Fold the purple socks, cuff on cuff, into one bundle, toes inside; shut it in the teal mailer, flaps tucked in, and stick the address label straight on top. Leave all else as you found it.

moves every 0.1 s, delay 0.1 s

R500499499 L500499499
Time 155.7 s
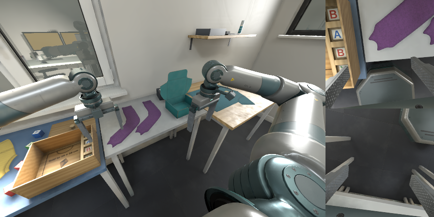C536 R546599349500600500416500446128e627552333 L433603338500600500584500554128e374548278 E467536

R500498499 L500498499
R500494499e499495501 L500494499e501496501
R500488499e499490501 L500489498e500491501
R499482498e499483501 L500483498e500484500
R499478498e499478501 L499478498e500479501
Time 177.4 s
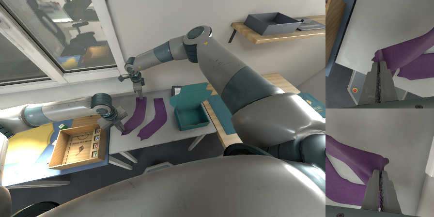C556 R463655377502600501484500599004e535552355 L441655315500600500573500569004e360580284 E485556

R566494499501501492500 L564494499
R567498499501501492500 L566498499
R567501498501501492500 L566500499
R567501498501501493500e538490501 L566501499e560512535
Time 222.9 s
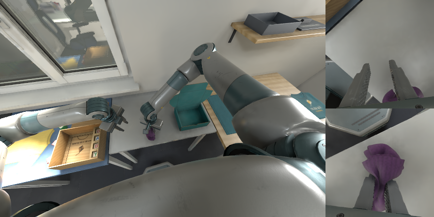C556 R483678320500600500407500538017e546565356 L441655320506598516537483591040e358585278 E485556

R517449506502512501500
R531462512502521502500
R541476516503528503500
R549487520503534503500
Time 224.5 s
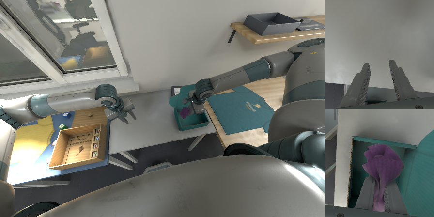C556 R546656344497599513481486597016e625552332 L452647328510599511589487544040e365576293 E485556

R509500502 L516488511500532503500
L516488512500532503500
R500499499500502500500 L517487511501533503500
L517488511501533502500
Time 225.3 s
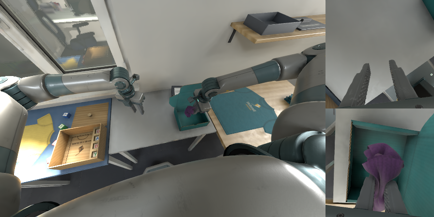C556 R552656346497599513481486597016e629552327 L464639336508600504594493467040e378565307 E485556

L516487511501533503500e522485516
R499498498 L517487511501532503500
L516487512501532503500
L517487512500532502500
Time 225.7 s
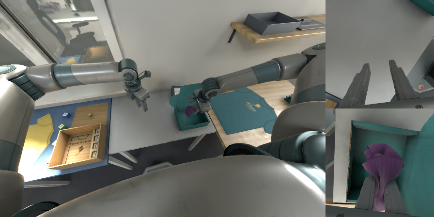C556 R552656346497599513481486597016e629552327 L470635341505600501573497432040e387560313 E485556

L516488511500532502500
L515488511501531502500
R499499499 L514489510501528503500
L511491508501523502500
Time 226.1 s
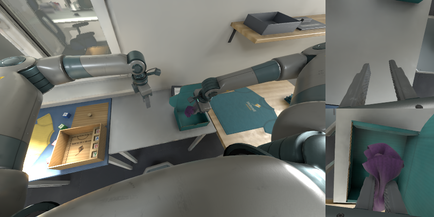C556 R552656346497599513481486597016e629552327 L476630345503600500542499409040e395556317 E485556

L508493505500516502500
L504496502500509501500
hold
L499499499
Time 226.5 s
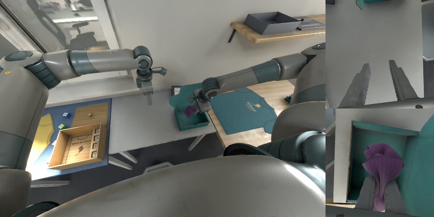C556 R552656346497599513481486597016e629552327 L480628348500600499520499402040e400554320 E485556

hold
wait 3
R499499499
L499499498
hold
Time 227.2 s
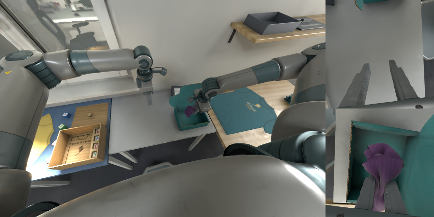C556 R552656346497599513481486597016e629552327 L480628348500600500519500402040e400554320 E485556

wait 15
R499501499
R499512500
R499525502
R499534502
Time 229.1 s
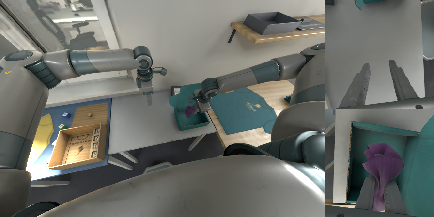C556 R551657346497599513481486597016e629552328 L480628348500600500519500402040e400554320 E485556

R498536502 L499499499
R499534502e493525503
R499531502e494526501
R499529502e493522502
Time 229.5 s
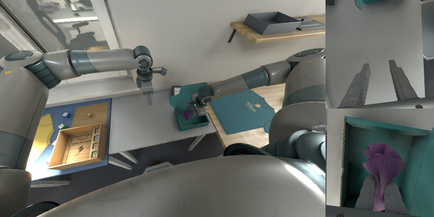C557 R551670347497599513481487597016e626560330 L480628348500600500519500402040e400554319 E485556

R499528502
R498526502
R499524501
hold
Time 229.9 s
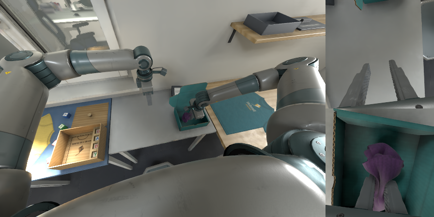C556 R551681348497599513481487597016e623567331 L480628348500600500519500402040e400554320 E485556

R500503499501500500524
R500494499
R500492498500500500540
R499493499500500500540
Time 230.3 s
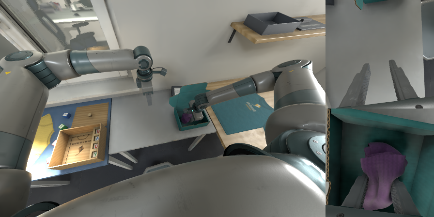C556 R551684348497599514481486597040e622569331 L480628348500600500519500402040e400554319 E485556

hold
R499498499
hold
hold
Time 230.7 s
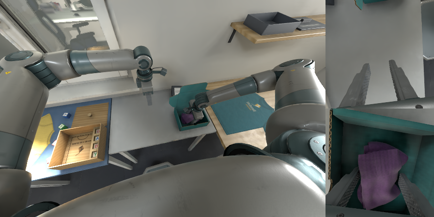C556 R551683349497599514481486597080e623568331 L480628348500600500519500402040e400554320 E485556

hold
hold
hold
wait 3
R500483497
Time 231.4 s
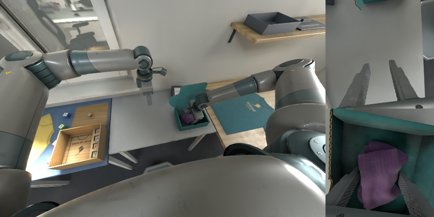C556 R551683348497599514481486597080e623568331 L480628348500600500519500402040e400554320 E485556

R500467496
R501451495e513473494
R503444494e514470492
R508439497e519466487
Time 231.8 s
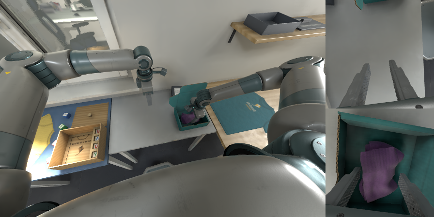C557 R551674348497599514481486597080e626564329 L480628348500600500519500402040e400554319 E485556

R515438502498500499496 L501499499
R526441509 L512499504e513499505
R535444514497500499492 L525499509e527498510
R542448518497500499500 L535499514
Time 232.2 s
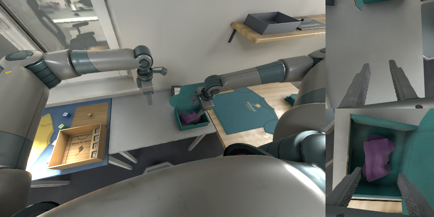C556 R556652348497599513481487597076e634552322 L481628348500600500519500402040e401554320 E485556

R544451521496500499491 L538499515
R543454525496500499500 L538498516
R539458529496500499491 L538498515
R529471536495500498500e498488502 L538498515501500499500
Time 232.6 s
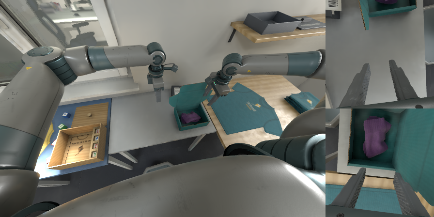C556 R571634356498600509481491598059e644546309 L494627354500600499519499402040e414553324 E485556

R519485541495500498490 L538498515
R510496541495500498500 L535499514
R505501534496500498500 L530499513
R502501520 L519499507
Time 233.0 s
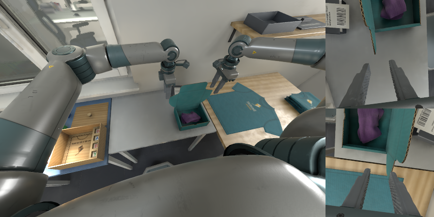C556 R580627370499600502481498598040e642542312 L507627359500600499519499402040e429554327 E485556

L509498502
R499498500
hold
hold
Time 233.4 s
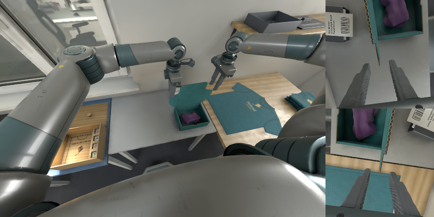C557 R581627375500600500480500598040e639541315 L513627361500600500519500402040e434554327 E485556

hold
hold
L499499499
L499499499
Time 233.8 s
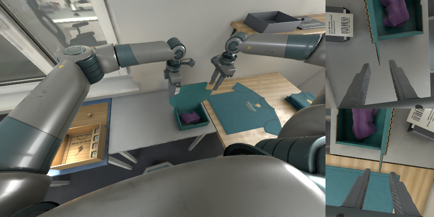C557 R581627375500600500480500598040e639541315 L513627361500600500519500402040e434554327 E485556

hold
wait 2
R501511499500501500500 L501512500e506505500
R502524499500501500487 L502524500500500500487
R503532498 L501532500
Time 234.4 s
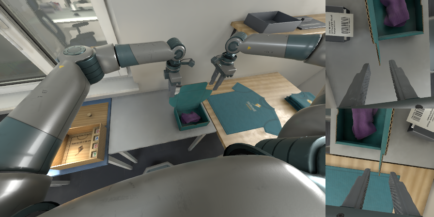C556 R581628375500600500481500598040e639542316 L513628362501600500519500402040e434554327 E485556

R502531499500501500487 L501531499500500500489
R500523497500505500500 L500524497501496500500
R499515494500510500494 L500515494500490500493
R499507491500516500500 L501507492500484500500
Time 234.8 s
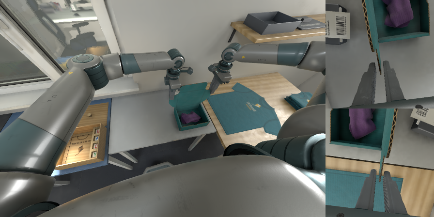C557 R582640375500600499483501599015e638545317 L513640362500600500520500402016e436561326 E485556

R500502489499521500500 L503502491499479499500
R500499488498526500500 L505500489498474499500
R499499487497530499500 L506499488497470499497e505503500
R496499486497532499497 L507499487496467499500
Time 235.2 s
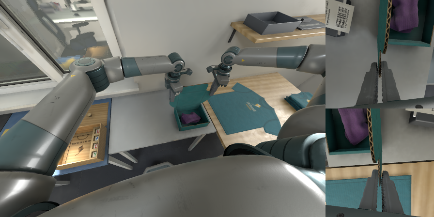C556 R582642372500600498507502600009e639546316 L514642359501600499543499410008e436563326 E485556

R494499485497533499500 L508499488496466500506
R494499486497534499505e498498502 L508499489497466500500
R493499487497534498500 L510499490497467500500
R491499488497534498500 L511499491497467500497
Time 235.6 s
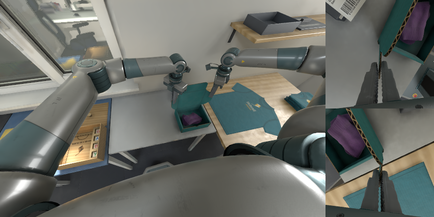C556 R581642368500600495545505589006e639547316 L517642355502600495575495434008e437565326 E485556

R489499487497534498500 L513500493496466501500
R488499488497534498500 L513500494496466501500e515503500
R489499490497532498500 L512501495496468501505
R492499494498521498500 L508501496497478500500
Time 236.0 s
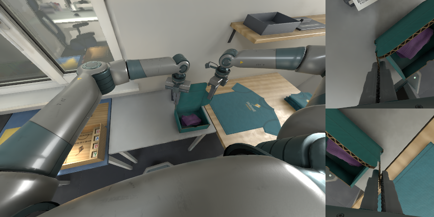C556 R578642364500600492578505562006e639547317 L521641353503600493595495470003e441566326 E485556

R495500497
R497500499499503500500
hold
R499499499
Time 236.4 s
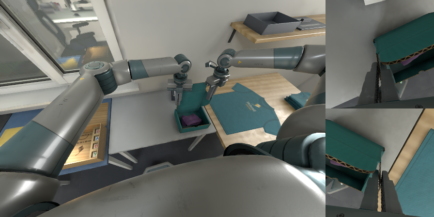C556 R576642362500599490588505547006e638547318 L523642352504599491599495489006e442566326 E485556

hold
R499499499500500500500 L499499499
hold
hold
hold
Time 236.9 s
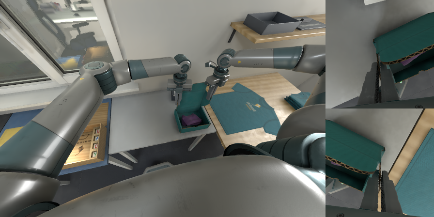C556 R576642362500599489589505546006e637547318 L523642352504599491599495489006e442566326 E485556

hold
R495497497499511499500 L505497498499488501500
R491496495499522498500 L511496499497477502500
R488496495498529498500 L514496499496471502500
R488497495498527497500 L512497500496472502500
